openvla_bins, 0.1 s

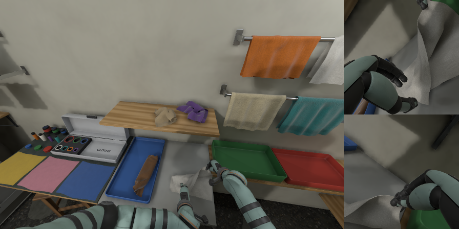R 200 307 697, -28 60 75, 6 -77 64, 0, tips 12 45 103, 18 39 104, 3 39 105. L 63 416 649, 1 57 82, 7 82 -57, 30, tips 12 -18 104, 18 -61 105, 4 -61 105. Base. Head 9 36. Camera 770, 0 -81 -59

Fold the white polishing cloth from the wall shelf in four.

128 128 128 128 124 132 0 128 128 128 128 128 128 128 128 128 128 129 130 119 122 123 97 128 128 128 128 128 128 128 128 128 128 128 128 128 128
